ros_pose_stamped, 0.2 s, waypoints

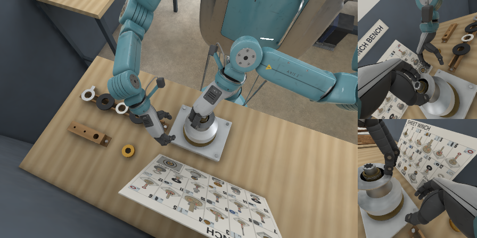R 478 -147 123, -37 32 -87, 86 47 -20, 55, tips 15 12 125, 22 82 126, 5 82 126. L 421 -54 199, 0 0 -100, -94 34 0, 50, tips 15 -14 124, 21 -78 125, 4 -79 125. Base. Camera 643 -20 725, -32 -17 -93, -39 92 -4
right_pose: {position: {x: 0.4785, y: -0.1474, z: 0.1230}, orientation: {x: -0.514, y: -0.820, z: -0.037, w: 0.250}}
right_gripper: {position: 0.0551}
right_thumb: {thumb_x: 0.0148, thumb_y: 0.0117, thumb_z: 0.1247}
right_index: {index_x: 0.0216, index_y: 0.0817, index_z: 0.1258}
right_middle: {middle_x: 0.0045, middle_y: 0.0819, middle_z: 0.1257}
left_pose: {position: {x: 0.4214, y: -0.0541, z: 0.1986}, orientation: {x: 0.572, y: -0.820, z: -0.001, w: 0.002}}
left_gripper: {position: 0.0497}
left_thumb: {thumb_x: 0.0148, thumb_y: -0.0137, thumb_z: 0.1242}
left_index: {index_x: 0.0212, index_y: -0.0783, index_z: 0.1254}
left_middle: {middle_x: 0.0041, middle_y: -0.0785, middle_z: 0.1247}
base: {forward: 0.0000, left: 0.0000, turn_left: 0.000}

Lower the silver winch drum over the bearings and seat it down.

right_pose: {position: {x: 0.4789, y: -0.1474, z: 0.1228}, orientation: {x: -0.513, y: -0.820, z: -0.037, w: 0.250}}
right_thumb: {thumb_x: 0.0148, thumb_y: 0.0112, thumb_z: 0.1247}
right_index: {index_x: 0.0216, index_y: 0.0816, index_z: 0.1258}
right_middle: {middle_x: 0.0045, middle_y: 0.0820, middle_z: 0.1256}
left_pose: {position: {x: 0.4215, y: -0.0527, z: 0.1876}, orientation: {x: 0.573, y: -0.820, z: -0.003, w: 0.002}}
left_gripper: {position: 0.0489}
left_thumb: {thumb_x: 0.0151, thumb_y: -0.0149, thumb_z: 0.1243}
left_index: {index_x: 0.0212, index_y: -0.0786, index_z: 0.1255}
left_middle: {middle_x: 0.0041, middle_y: -0.0792, middle_z: 0.1253}
base: {forward: -0.0001, left: -0.0001, turn_left: 0.000}
